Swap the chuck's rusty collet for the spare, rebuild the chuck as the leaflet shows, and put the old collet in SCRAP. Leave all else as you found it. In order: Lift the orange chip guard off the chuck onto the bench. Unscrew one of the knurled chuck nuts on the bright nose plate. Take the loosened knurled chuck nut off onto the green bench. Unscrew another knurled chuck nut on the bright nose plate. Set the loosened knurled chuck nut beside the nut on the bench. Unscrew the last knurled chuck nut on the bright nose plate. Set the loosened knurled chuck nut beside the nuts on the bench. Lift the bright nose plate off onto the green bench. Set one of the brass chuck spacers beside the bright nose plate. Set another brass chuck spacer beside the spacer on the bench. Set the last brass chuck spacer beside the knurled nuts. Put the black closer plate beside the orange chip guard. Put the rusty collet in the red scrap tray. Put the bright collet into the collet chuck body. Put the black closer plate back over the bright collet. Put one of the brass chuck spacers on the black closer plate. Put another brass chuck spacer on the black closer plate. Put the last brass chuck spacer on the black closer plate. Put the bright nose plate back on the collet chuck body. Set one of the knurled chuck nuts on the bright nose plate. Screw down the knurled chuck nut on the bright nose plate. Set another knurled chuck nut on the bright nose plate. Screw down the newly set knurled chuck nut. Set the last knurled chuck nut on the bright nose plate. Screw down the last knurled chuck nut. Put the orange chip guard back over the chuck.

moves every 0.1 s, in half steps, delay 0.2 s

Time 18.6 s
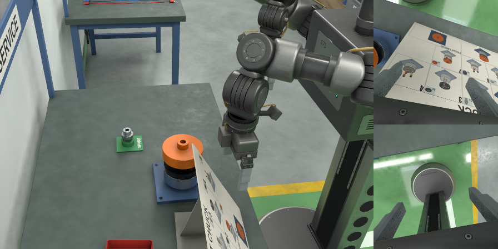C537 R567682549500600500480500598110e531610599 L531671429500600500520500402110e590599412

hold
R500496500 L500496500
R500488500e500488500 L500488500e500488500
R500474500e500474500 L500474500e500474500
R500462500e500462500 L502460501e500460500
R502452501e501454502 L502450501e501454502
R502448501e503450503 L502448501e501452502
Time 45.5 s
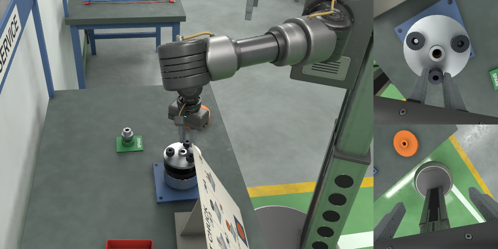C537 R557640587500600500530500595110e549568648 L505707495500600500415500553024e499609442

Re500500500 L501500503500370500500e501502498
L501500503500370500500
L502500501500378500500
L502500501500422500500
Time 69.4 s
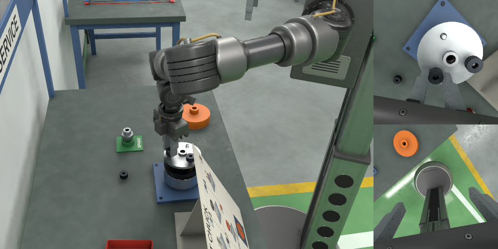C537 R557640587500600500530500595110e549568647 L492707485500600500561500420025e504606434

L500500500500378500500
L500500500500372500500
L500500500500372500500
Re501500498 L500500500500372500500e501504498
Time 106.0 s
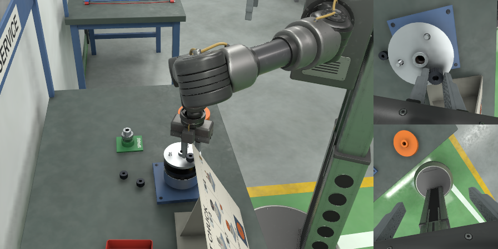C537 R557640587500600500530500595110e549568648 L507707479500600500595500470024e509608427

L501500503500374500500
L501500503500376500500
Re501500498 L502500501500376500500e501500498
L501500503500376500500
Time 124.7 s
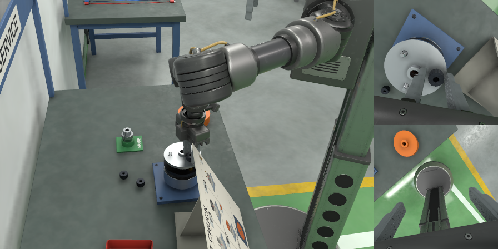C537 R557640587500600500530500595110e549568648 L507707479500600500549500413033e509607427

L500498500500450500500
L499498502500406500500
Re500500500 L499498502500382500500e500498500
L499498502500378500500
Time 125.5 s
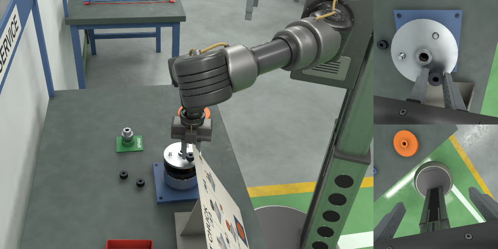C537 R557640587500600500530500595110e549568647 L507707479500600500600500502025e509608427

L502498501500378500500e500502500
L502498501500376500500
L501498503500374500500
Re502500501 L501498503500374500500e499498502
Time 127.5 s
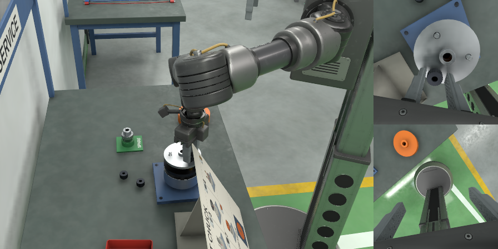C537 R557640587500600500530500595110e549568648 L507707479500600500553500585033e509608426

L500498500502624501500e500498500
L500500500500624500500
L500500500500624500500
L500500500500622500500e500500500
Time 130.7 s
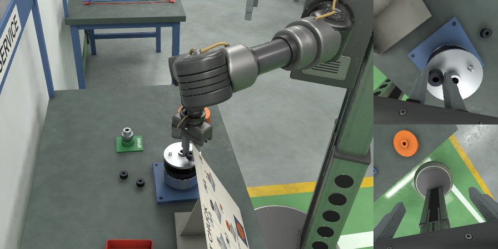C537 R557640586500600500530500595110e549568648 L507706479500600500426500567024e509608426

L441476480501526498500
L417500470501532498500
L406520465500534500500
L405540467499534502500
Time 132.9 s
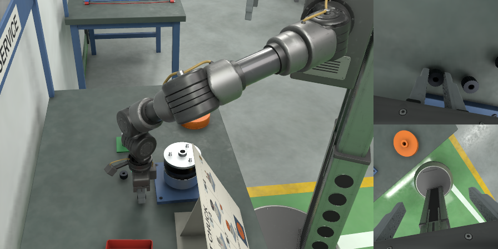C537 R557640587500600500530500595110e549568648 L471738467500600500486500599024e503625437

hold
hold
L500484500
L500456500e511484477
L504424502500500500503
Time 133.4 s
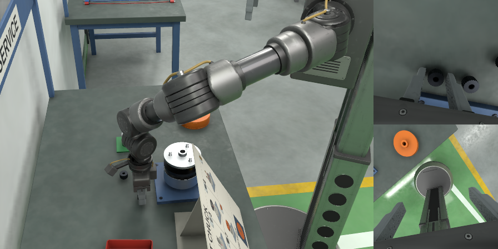C537 R557640587500600500530500595110e549568648 L472738467500600500486500599035e503625437

L513400506
L523390516
L540394527
L559412538
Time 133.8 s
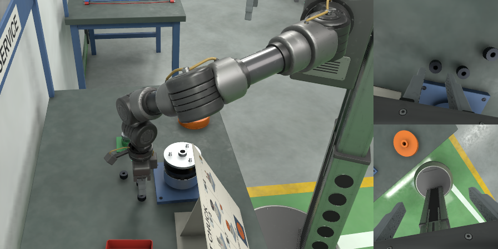C537 R557640587500600500530500595110e549568648 L472728467500600500486500599035e506619431

Re500500500 L575430548e505460494
L586452556e495464506
L594472562e485476522
L586490556
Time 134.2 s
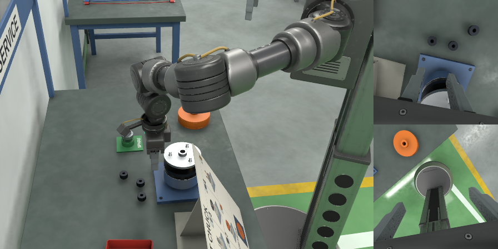C537 R557640587500600500530500595110e549568648 L483707475499600500486500599038e509610427

L567506542
L539510526
L519508511
hold
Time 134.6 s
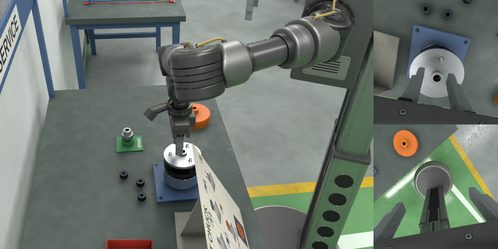C537 R557640587500600500530500595110e549568648 L498703484499600500486500599038e505607431

hold
hold
L500514500
L500528500500502500500
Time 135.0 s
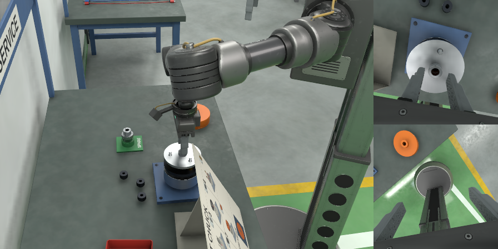C537 R557640587500600500530500595110e549568648 L501704486500600500486500599038e505608433

L500530500
L500520500
L500510500
hold
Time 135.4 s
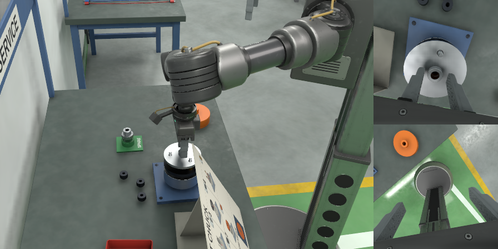C537 R557640587500600500530500595110e549568648 L501709486500600500487500599038e504611433

hold
L502498501500500500462
hold
L500500500
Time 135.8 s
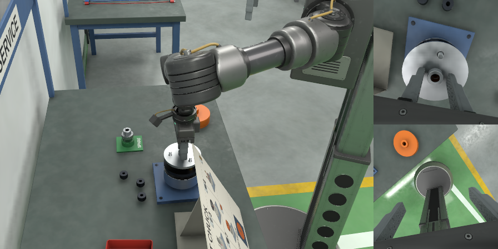C537 R557640587500600500530500595110e549568648 L501710486500600500487500599038e504612433

hold
hold
hold
L499478502
L499454502
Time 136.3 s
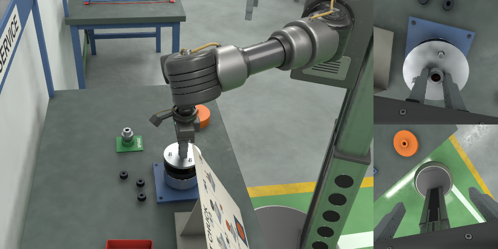C537 R557640587500600500530500595110e549568648 L502710486500600500487500599026e504612433

L500430504
L505422513
L519434543e482452536
L531454573
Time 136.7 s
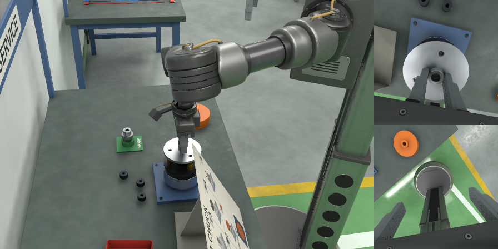C537 R557640586500600500530500595110e549568648 L501703487500600500487500599026e505608432

L538480595
L540502600
L542522601
L540532595
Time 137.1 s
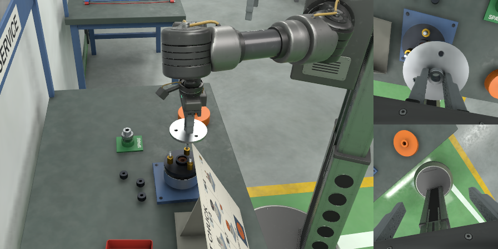C537 R557640586500600500530500595110e549568648 L506694498500600500487500599026e499601444

L537544587e473534618
L536558580
L531572569
L525582557
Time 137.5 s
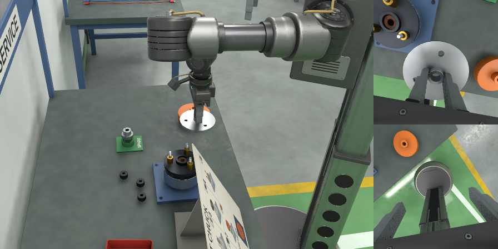C537 R557640587500600500530500595110e549568648 L514701518500600500487500599026e491607468

L519592543
L513598529
L506594514
L504584506e513564509
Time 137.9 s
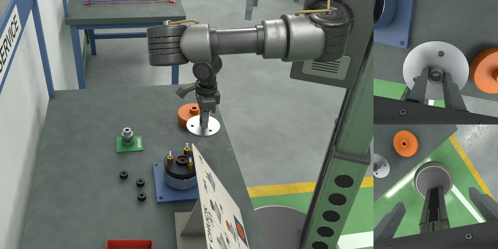C537 R557640587500600500530500595110e549568647 L519718530500600500487500599026e491622484

L502562501e511544505
L499536497e507526499
L499514497e504512497
Le501502498
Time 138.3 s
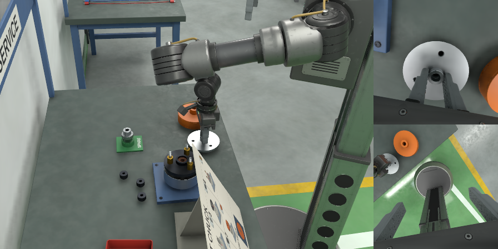C537 R557640587500600500530500595110e549568648 L521735532500600500487500599026e493636487

hold
hold
hold
L500502500500500500514
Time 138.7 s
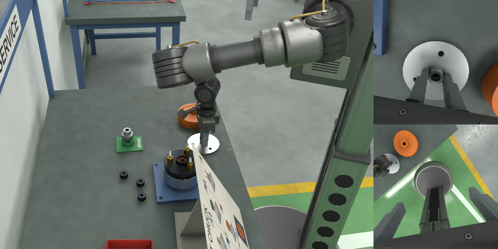C537 R557640587500600500530500595110e549568648 L520737532500600500487500599026e494637487

L500502500500500500512
hold
hold
hold
hold
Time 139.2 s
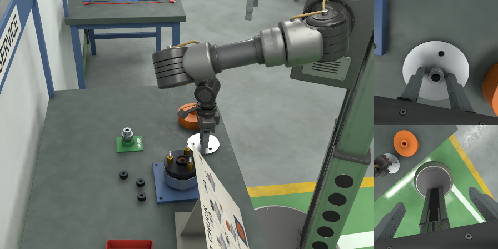C537 R557640587500600500530500595110e549568648 L520737532500600500487500599037e494637487

L501482498500500500492
L501452498
L495422491
L489402477
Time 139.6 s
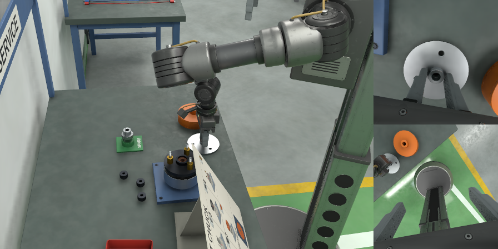C537 R557640587500600500530500595110e549568648 L520735532500600500487500599030e493637487

L481402457
L473412433e495420424
L466428414e504430397
L460444400e516440381
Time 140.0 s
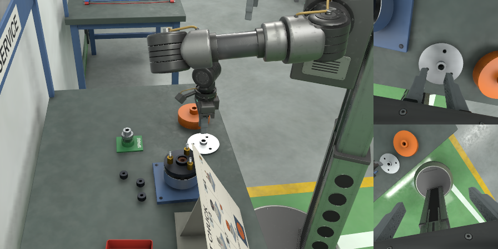C537 R557640587500600500530500595110e549568648 L518719528500600500487500599030e491623481

L457454397
L457460397
L464472411
L474494436
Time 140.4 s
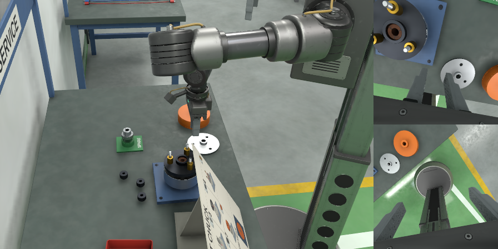C537 R557640587500600500530500595110e549568648 L510706507500600500487500599030e493611458

L485508463
L494508486
hold
hold
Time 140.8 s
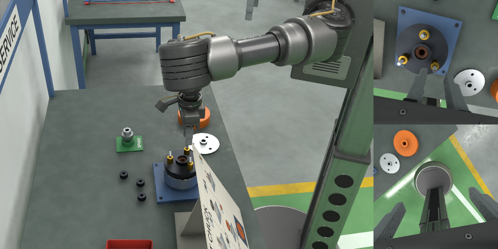C537 R557640586500600500530500595110e549568648 L505704495500600500487500599030e500608441

hold
hold
hold
L500524500
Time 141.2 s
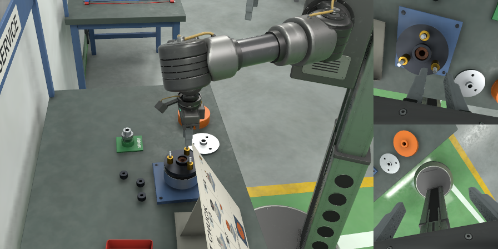C537 R557640587500600500530500595110e549568648 L505704495500600500487500599030e500609441

L500548500500498500500
L500554500
L500540500
L500520500
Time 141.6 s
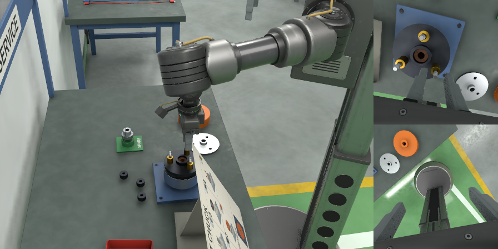C537 R557640587500600500530500595110e549568647 L505709495500600500486500599030e500612442

hold
L502500501
L502500501500500500470
L500500500
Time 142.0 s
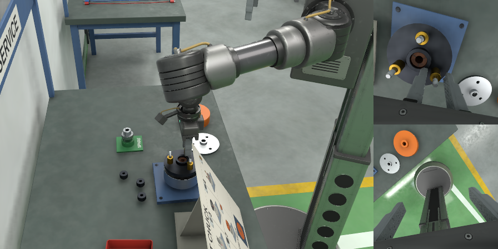C537 R557640587500600500530500595110e549568647 L505714495500600500486500599030e499616442

hold
hold
hold
hold
L499476502e498478499
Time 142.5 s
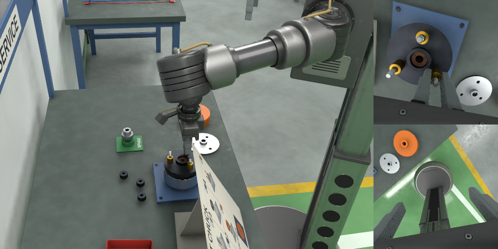C537 R557640587500600500530500595110e549568647 L505714495501600500486500599017e499616442

L499452502e499462497
L499436502e504454493
L500432504e504454493
L496438522e495454515
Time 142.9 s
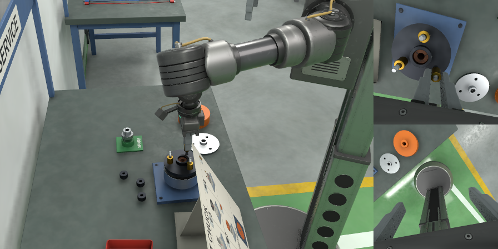C537 R557640587500600500530500595110e549568648 L505709495501600500486500599017e499612442

L490456542
L486502560
L484548570
L484580573
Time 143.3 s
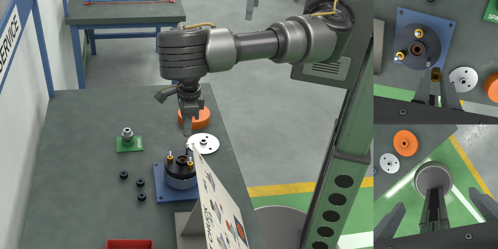C537 R557640586500600500530500595110e549568648 L504699499500600500486500599017e498604445

L484590564
L488596552
L491600540
L496598527501500503500e500568540
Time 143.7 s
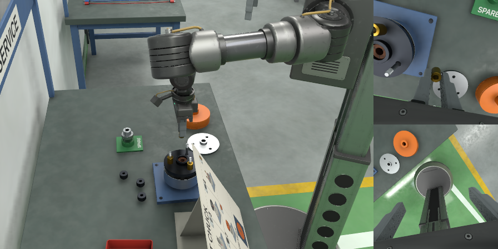C537 R557640587500600500530500595110e549568648 L501714514501600499486501599017e493614460

L497590516e504558529
L498568508
L499542502
L501520498
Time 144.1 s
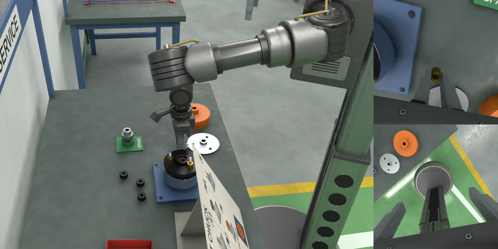C537 R557640587500600500530500595110e549568648 L500731519501600499486501599017e492627469

hold
hold
hold
hold
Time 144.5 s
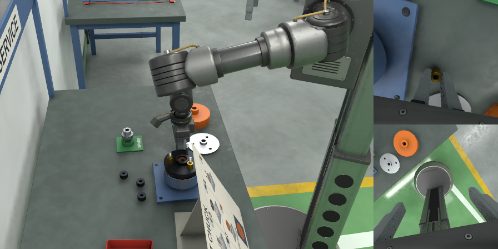C537 R557640587500600500530500595110e549568648 L500736519500600500486500599017e493631470

L500500500500500500515
L500500500500500500513
hold
hold
hold
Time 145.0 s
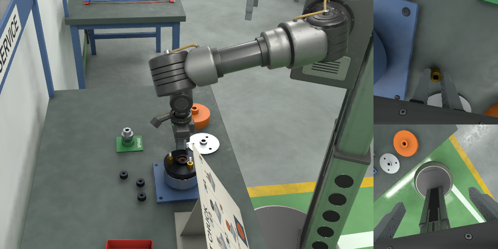C537 R557640587500600500530500595110e549568648 L500736519500600500486500599026e493631470

hold
L500484500
L500454500
L499420497
L498398490
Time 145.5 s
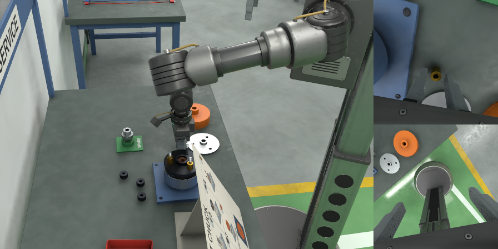C537 R557640587500600500530500595110e549568648 L500735519500600500486500599030e493631470

L496388476
Re500500500 L493388461e505414449
L488402438e516422427
L483424416e528440407
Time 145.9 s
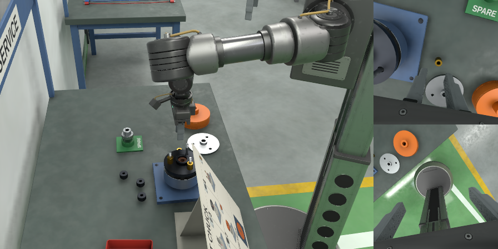C537 R557640587500600500530500595110e549568648 L499717517500600500486500599030e492618464

L480454396e539464392
L475484387e547484391
L480506396e545500408
L483520425
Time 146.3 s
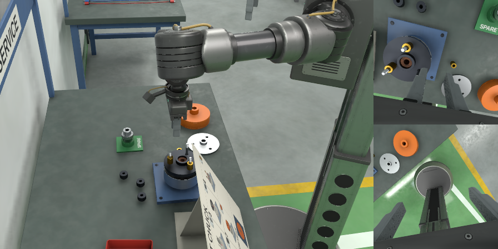C537 R557640587500600500530500595110e549568648 L495701499500600500486500599030e497606447

L491520455
L495512482
hold
hold
